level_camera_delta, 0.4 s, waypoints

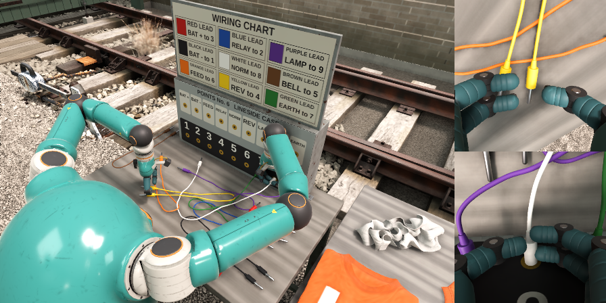R 169 805 842, 6 100 7, -79 0 62, 4, tips 0 -12 130, 12 8 130, -12 11 132. L -269 812 822, -1 100 2, 7 2 -100, 21, tips 0 20 129, 12 -19 131, -12 -19 131. Base. Camera 1705, 1 62 79, 100 -1 0

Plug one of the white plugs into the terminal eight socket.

R498495498500500500515t500492500i500511500m500508498 L505534497514506501497t500499500i500501500m500501500 B500500500
